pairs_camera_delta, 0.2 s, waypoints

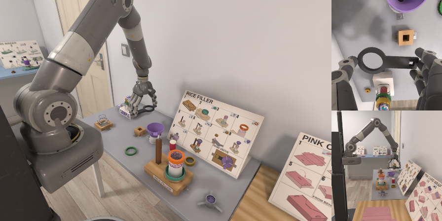R -132 -15 1077, -3 87 50, -77 30 -57, 143, tips 0 -82 177, 30 74 180, 0 84 177, -30 74 180. Camera 654, 3 -87 -49

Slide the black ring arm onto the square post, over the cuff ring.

position x=+30 y=-7 z=-49 rotation rx=-1.0 ry=+8.2 rz=+4.8 grip=-15 thumb thumb_x=+0 thumb_y=+10 thumb_z=+2 index index_x=+0 index_y=-1 index_z=+0 middle middle_x=+0 middle_y=-15 middle_z=+3 ring ring_x=+0 ring_y=-1 ring_z=+0
